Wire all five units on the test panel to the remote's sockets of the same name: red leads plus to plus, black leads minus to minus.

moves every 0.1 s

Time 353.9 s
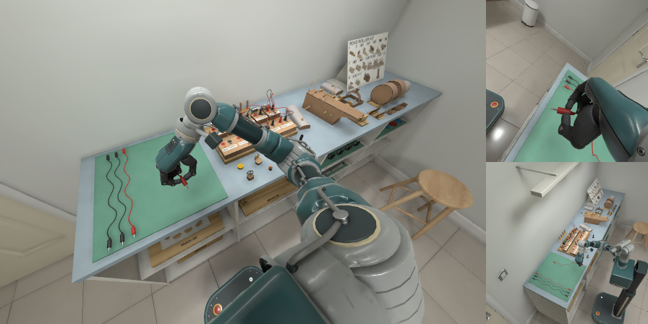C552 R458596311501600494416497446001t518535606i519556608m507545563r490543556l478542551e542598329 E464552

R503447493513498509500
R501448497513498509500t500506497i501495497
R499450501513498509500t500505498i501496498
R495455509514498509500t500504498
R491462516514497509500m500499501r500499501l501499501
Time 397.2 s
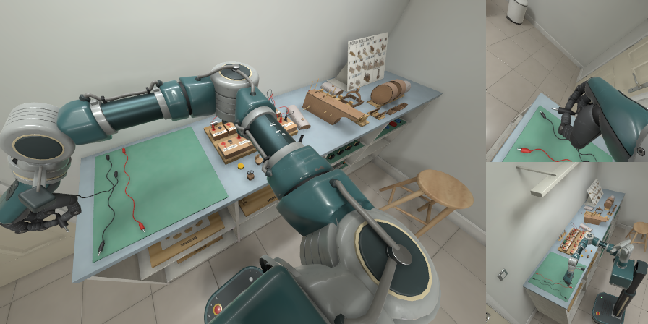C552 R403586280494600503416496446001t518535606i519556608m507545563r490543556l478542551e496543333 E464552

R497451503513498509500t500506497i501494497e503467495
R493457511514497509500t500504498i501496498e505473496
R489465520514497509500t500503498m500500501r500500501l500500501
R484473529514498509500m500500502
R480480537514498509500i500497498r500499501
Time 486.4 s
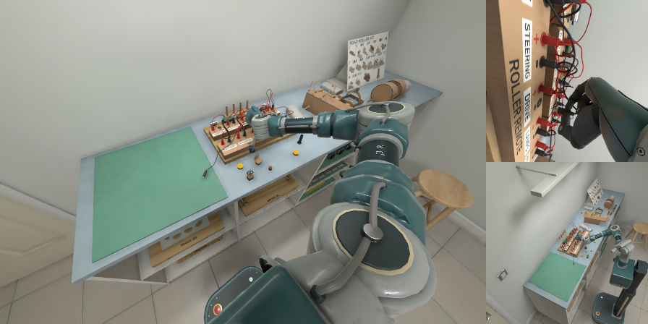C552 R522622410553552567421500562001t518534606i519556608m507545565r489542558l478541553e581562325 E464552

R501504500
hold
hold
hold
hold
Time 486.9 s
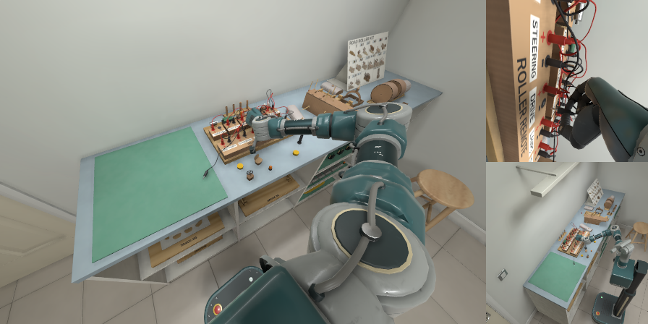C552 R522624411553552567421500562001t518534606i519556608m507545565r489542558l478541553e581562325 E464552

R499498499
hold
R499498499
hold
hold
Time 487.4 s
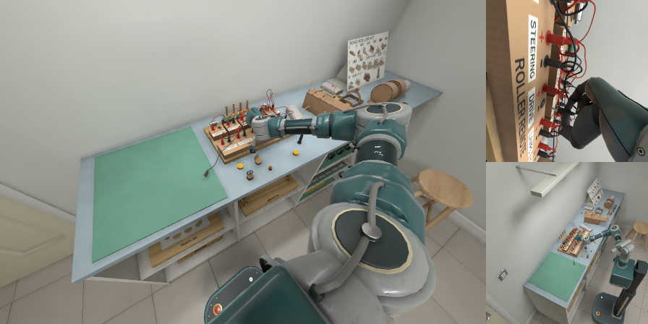C552 R522623411553552567421500562001t518534606i519556608m507545565r489542558l478541553e581562325 E464552

R500499499
hold
hold
hold
R499505498502500503500
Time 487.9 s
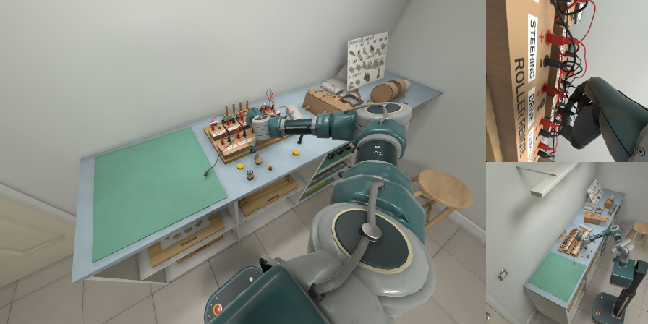C552 R522623411553552567421500562001t518534606i519556608m507545565r489542558l478541553e581562325 E464552

R498511497504500505500
R499511497504500504500
R499506499
R500504499
R500504499e497500502
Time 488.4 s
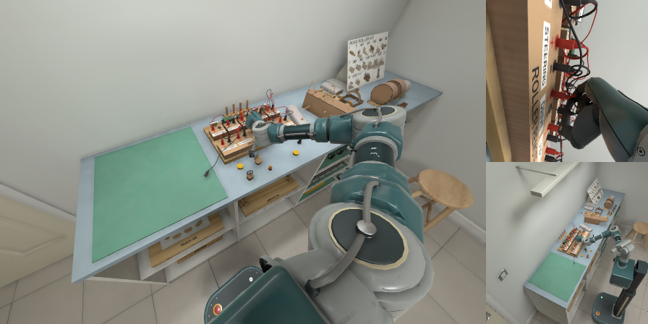C552 R521628411550552569421493561001t518534606i519556608m507545565r489542558l478541553e580565325 E464552

R500503498e499498501
hold
hold
hold
hold
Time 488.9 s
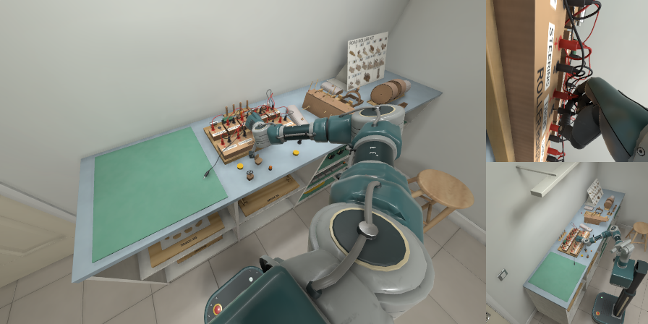C552 R522629411550552569421493561001t518534606i519556608m507545565r489542558l478541553e580564326 E464552

hold
R500501499
R500502499t500507497i501493497m500500501r500500501
R500503499t501511494i502489494
R500503499t502516491i503485490m499500500r500501500
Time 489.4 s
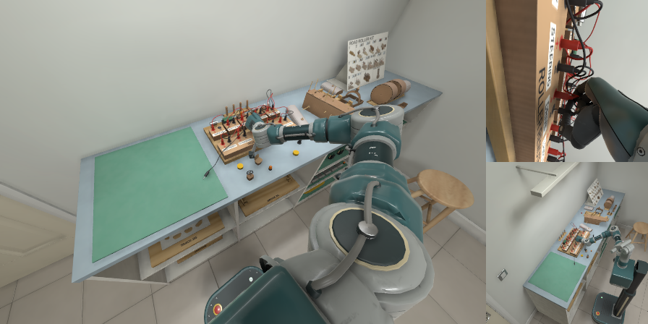C552 R522629411550552569422493562000t517535606i519556608m507545565r490542558l478541553e580565326 E464552

R501504498t503519489i504482488m500500499r500501499l500500499
R501505498t503521487i504481486m500500498r500501498
R501505499t504523485i505479484l500500498
R501504499t503524484i505477483
R502505498
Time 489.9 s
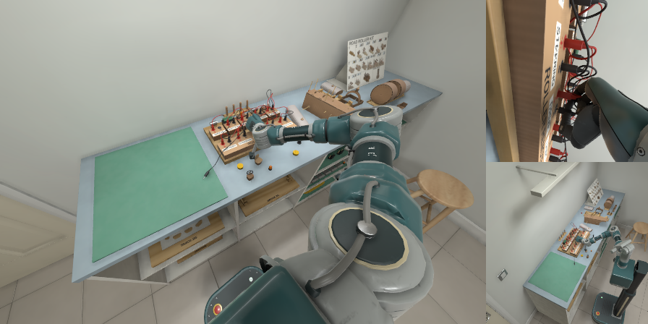C552 R522630411550552570421493561000t517536606i518556608m507545563r490543556l478541551e580565326 E464552

R502505497
R502506496
R501507496
R500508497
R500508498
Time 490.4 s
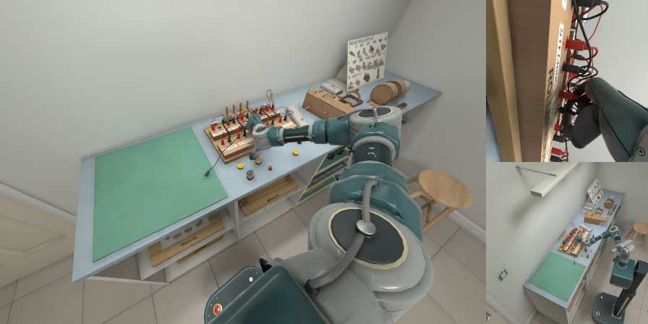C552 R522631411550552570422492562000t516537606i518557609m507544563r490543556l478541551e580565327 E464552

R501509499t505523484i506476481m500501499
R501509499
R502507499
R503508499
R502508498
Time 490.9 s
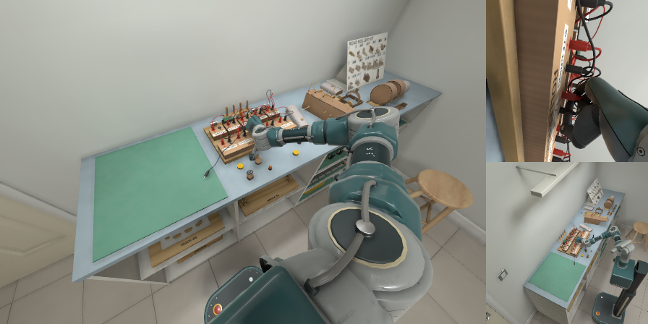C552 R522632411549552570421492561000t516537606i518557609m507546563r490543556l478541551e579566327 E464552

hold
R501504498
R500501499
R500500499
hold
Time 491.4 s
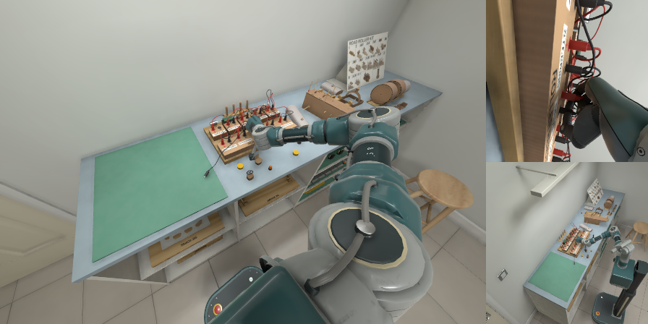C552 R522632411550552569421493561000t516537606i518557609m507546563r490543556l478541551e579566326 E464552

hold
Rt505521486i505478483m500499501l501500501
R500501499t503511494i502489492m500499505r500498503l501499503
Rt502497500i500504497m500498508r500498507l501498507
R500499498t501491501i499509499m500499506r500498508l500499505
R498492496t501490501i499510500
R496482493m500500504r500499503l500500502
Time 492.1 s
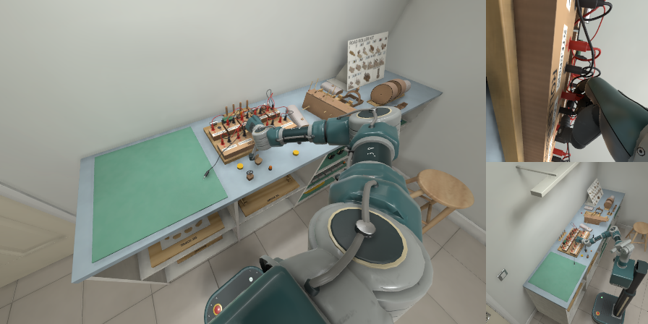C552 R522631410550552569421493561010t517529607i518565608m507543570r490540564l478540557e580565326 E464552

R493476489t500498500i500502500m499500506
R490472486500500500500t500501500i500499500m500500504r500500501
R487466483496499502500m500500501l501500501
R483462480491498505500
R479467477487497507500
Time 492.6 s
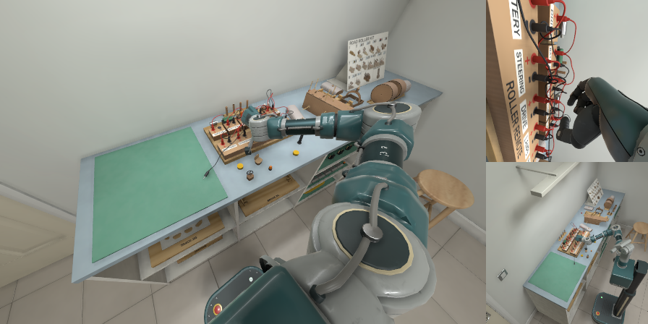C552 R516616402547558567421494561012t517528607i517566608m506543575r490540566l479539559e584560324 E464552

R475478475484497508500
R473488473483497508500e498490503
R470493472483496509500
R469495470484496509500
R469497469484496509500
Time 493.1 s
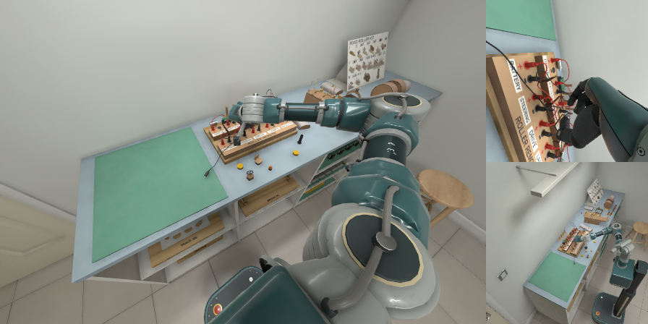C552 R500610388532582548417499556011t517528607i517566608m506543575r490540566l479539559e582556325 E464552

R468498469483497509500
R468498470483497509500
R468499470483496508500
R469500470484496509500
R471503472484496509500
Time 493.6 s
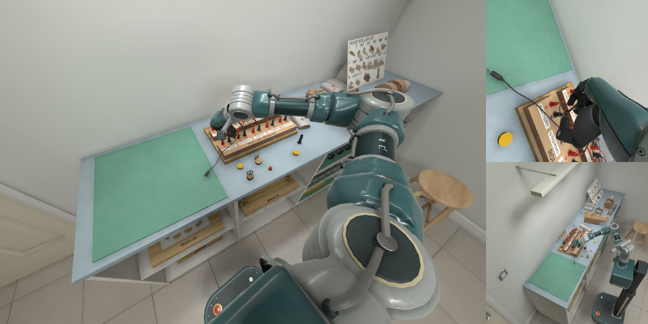C552 R482610371515596522413502550011t517528607i517566608m506543575r490540566l479539559e577557329 E464552

R474508475483496509500e489502506
R477514478483497509500e491502505
R480520481484497509500
R484528485484496509500
R488536489483496509500
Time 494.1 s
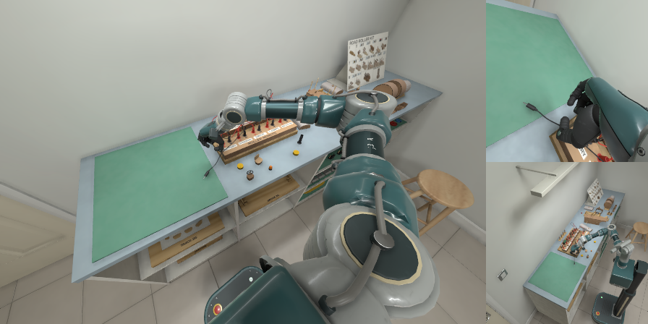C552 R470619359498600492410502543011t517528607i517566608m506543575r490540566l479539559e572559332 E464552

R491541492484497509500
R493541493485497508500
R495534494490498506500
R497524497495499503500
R499512498
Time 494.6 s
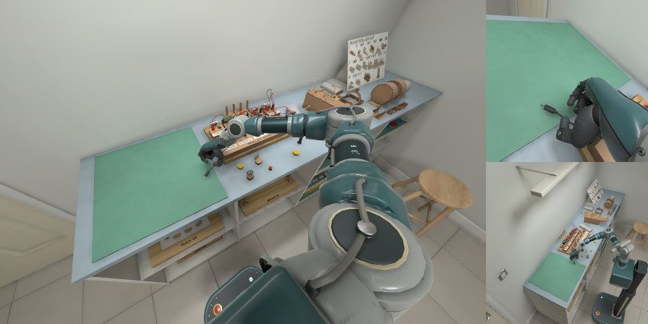C552 R466638355488594469408500538011t517528607i517566608m506543575r490540566l479539559e567569332 E464552

hold
R500499498500500501500
hold
hold
R496504495500502499500
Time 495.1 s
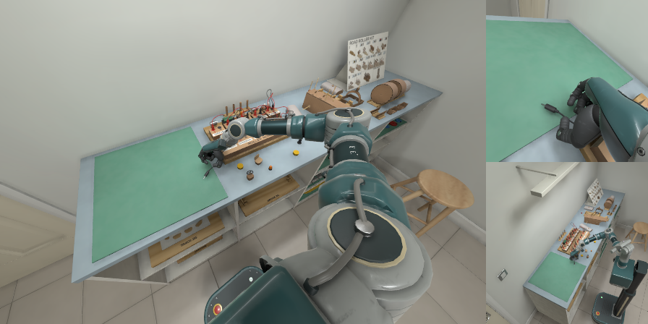C552 R466639355487594469408499538011t517528607i517566608m506543575r490540566l479539559e567570332 E464552

R493510491500504499500
R491513487500505500500
R491514487500505501500e494502502
R493514490501504500500
R496511495
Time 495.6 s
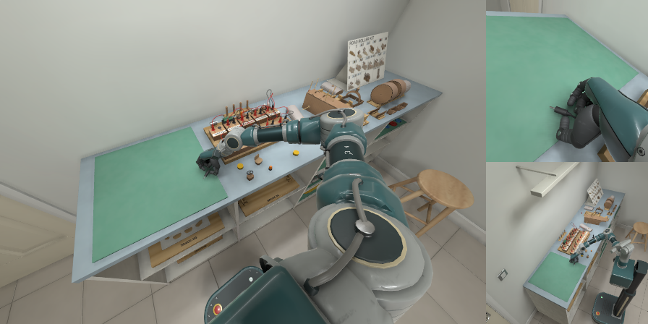C552 R462646351484594470411500545011t517528607i517566608m506543575r490540566l479539559e565571333 E464552

R499510496
R500509497
R499506498500500500500
hold
Rt500500501
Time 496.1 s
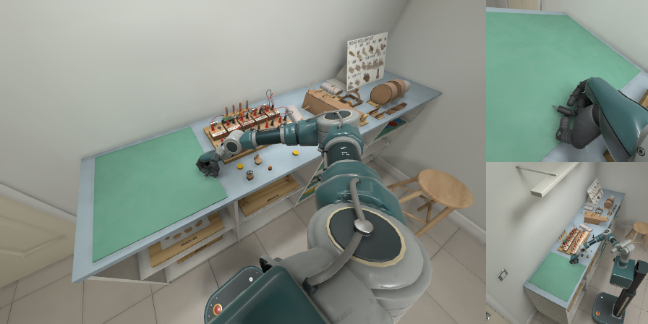C552 R461649351484594470411500546012t518528606i518566607m506543575r490540566l479539559e563573334 E464552

hold
hold
Rt499503501i500496501
Rt499504501
Ri500495501
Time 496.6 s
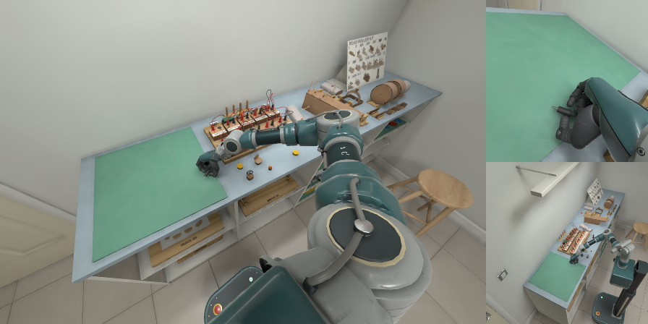C552 R461649351484594470411499546009t518529606i518563608m506543575r490540566l479539559e563573334 E464552

Rt500504500i501495500
Ri501495500
Ri500495500
Ri500496501
R502505497t499499500i499500500
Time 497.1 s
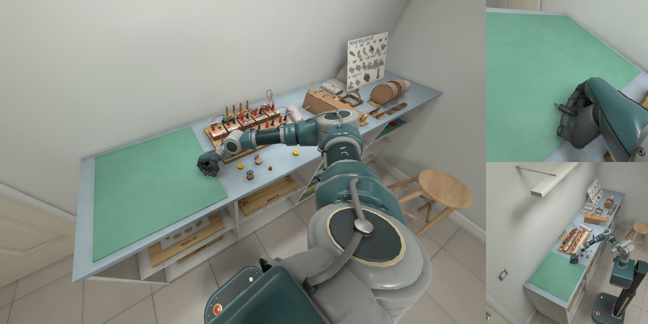C552 R461649351484594470411499546003t518532606i518557607m506543575r490540566l479539559e563573334 E464552

Rt499503499i500498499m500500498r500500498l500500499
Rt500506498i501495497m500500497r500500497l500500497
Rt500507498i501494497m500500497r500500497
Rt500506498i501494498m500500497r500500497l501501498
Ri501494498m500500497r500500497l501501498
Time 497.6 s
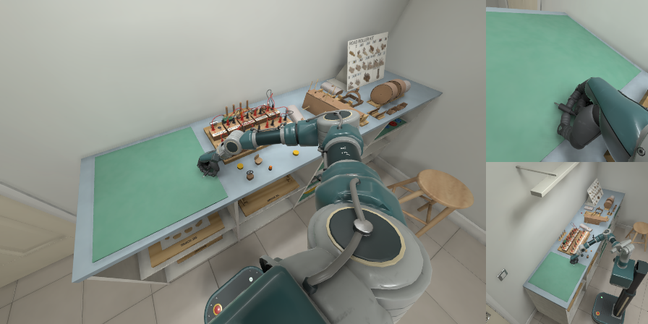C552 R461649351484594470411499546001t519534605i519556606m506544572r490540563l479540556e564573333 E464552

Rt499506498m500500497r500500497l501501498
hold
R501502498i501493498m500500497r500501497l500500498
R501496498
R502489499t500506498m500500497r500501497l500500498
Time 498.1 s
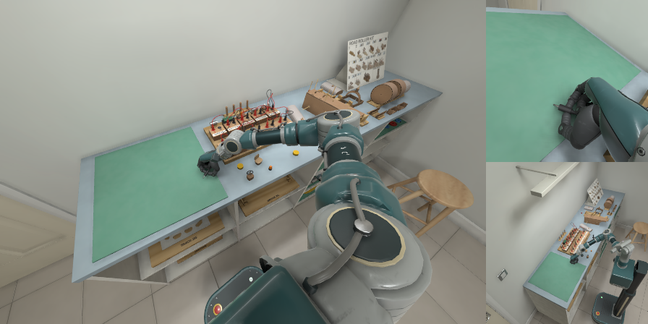C552 R462648350484594470411500546000t518535605i519556608m507544567r490541559l479541553e564572333 E464552

R503483501502500499500m500500497l500501498
R507476505504500499500t501503499i501496498m500500497r500501498
R512468512506499498500t501502499m500501498r500502499
R516461517508499496500m500501500r500501500l500500501
R519457519509499495500m500500501
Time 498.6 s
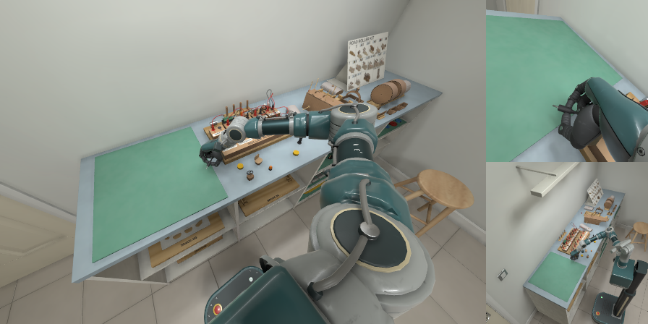C552 R467634356488597478411499545001t518535605i519556608m507545563r490542556l478542551e570566332 E464552

R520455519510499495500r500500501
R520454520510498496500e515480494
R520455521510498496500t500503499
R520455521510499495500
R519455520510499495500t500502500
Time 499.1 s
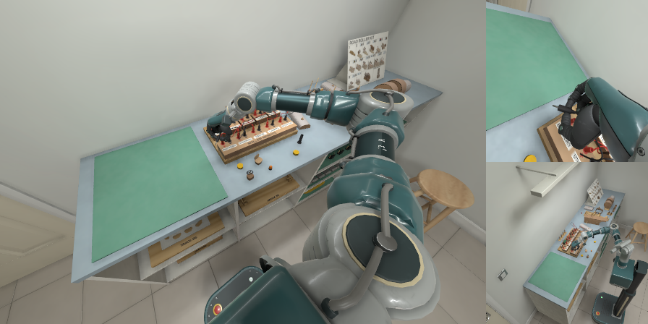C552 R478610368496600497410498543000t518535605i519556608m507544564r490542557l478542552e577556328 E464552

R519455520510499496500
R520456521510499496500m500500501
R522457522510499495500t500503499
R523459524510499495500
R525462526511499495500
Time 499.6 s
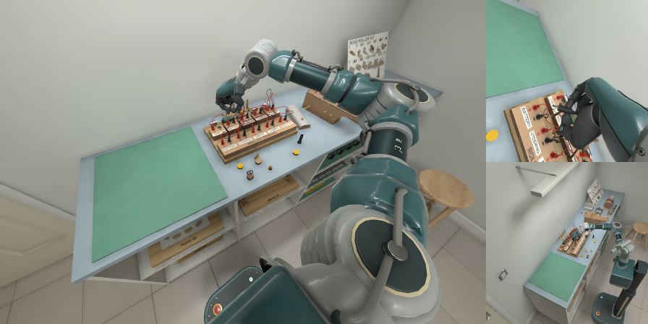C552 R490587382504599515409497541001t517534606i519556608m507544565r490542557l478542552e581551326 E464552

R527465528511499495500
R528467529510499495500e502492498
R529469531510499496500e502491498
R529471531511499496500
R528472532511499495500
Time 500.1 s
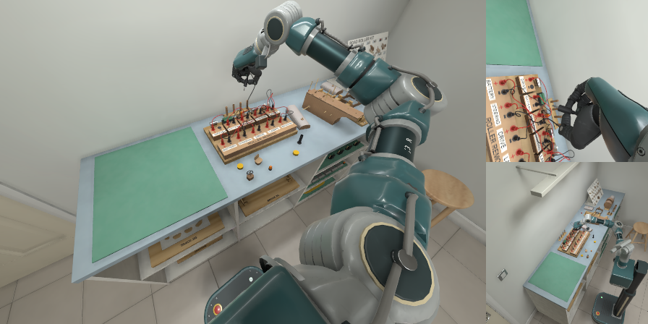C552 R506570399511594534408497538001t517534606i519556608m507544565r490542557l478542552e582548325 E464552

R522471533513499494500
R507475530514498494500t501504498
R482483522515498494500
R460492513515499494500t501505497i501495497m500500499r499500499
R448500504513499494500t501506497i501494497m500501498l500500499
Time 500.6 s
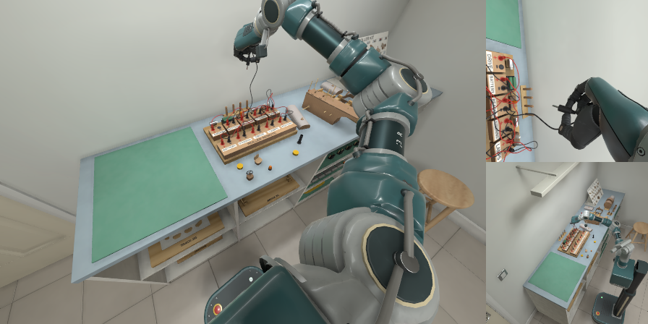C552 R504559414519581556406498535000t517535605i519556608m507544565r490542557l478542552e574545329 E464552

R445506499512499495500t501506497r500501499
R446512498511498496500t501505498r500501499e472499513
R451521498510498496500
R460532498510499497500
R471544498509499497500t501506498i501493497
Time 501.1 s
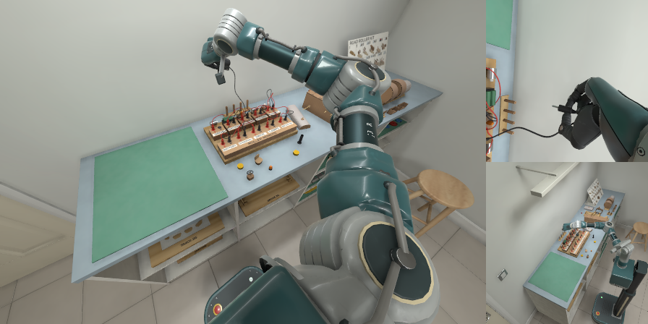C552 R478568416524567570406499533000t517535605i519556608m507545563r490543556l478542551e561546336 E464552

R484550498507499498500i501493496
R492553498505499498500t501504498i501495497
R496554498504499498500t501502499i501497498e497519501
R496554498504499498500m500499501r500500501
R496554498505500499500i500497498l501500501
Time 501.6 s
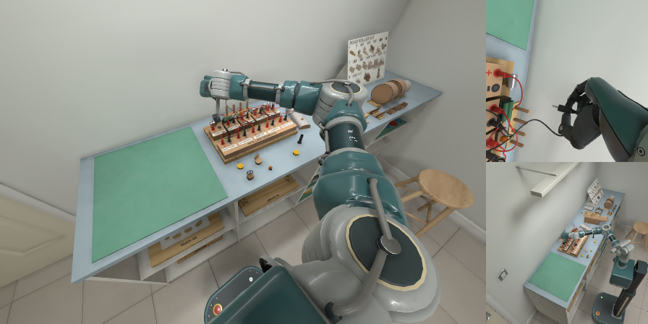C552 R473596416526559577405500532000t518535605i519556608m507545563r490543556l478542551e557557337 E464552

R496554498505500499500r500499501
R496551498504499498500
R497544498503499498500
R498533498e492515499
R499521498501500500500e495509499
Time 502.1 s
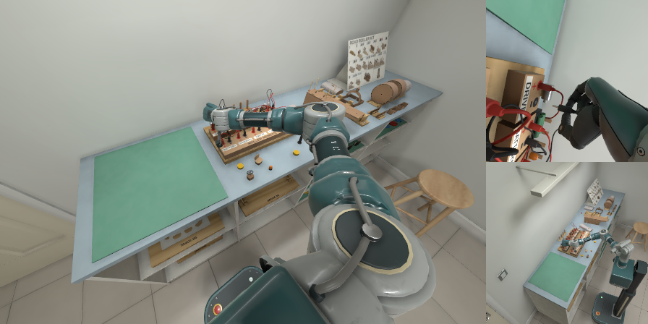C552 R471621416527553580405501531000t518535605i519556608m507544564r490542557l478542552e553570337 E464552

R499509498e497504500
hold
R500498499
hold
R501500499499500500500
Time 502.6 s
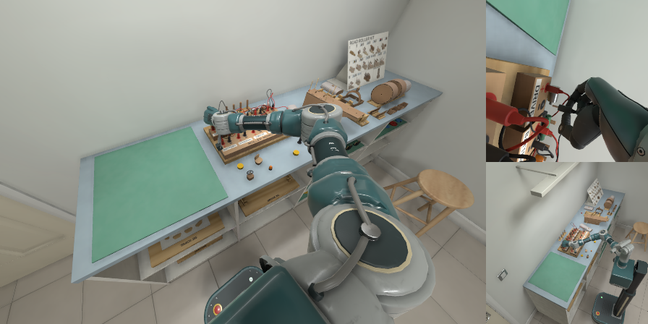C552 R471623416527553581405501531000t518535605i519556608m507544564r490542557l478542552e553571337 E464552

R502504502494500501500
R503508503491500501500
R502508502492500501500
R501506501495500500500
R501504500497500500500
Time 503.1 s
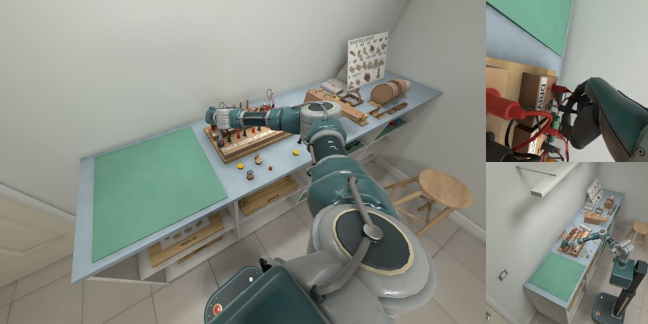C552 R472628417526562574405503531000t518535605i519556608m507544564r490542557l478542552e552569338 E464552

R500504499
R500504499
R500503499
hold
R500500498
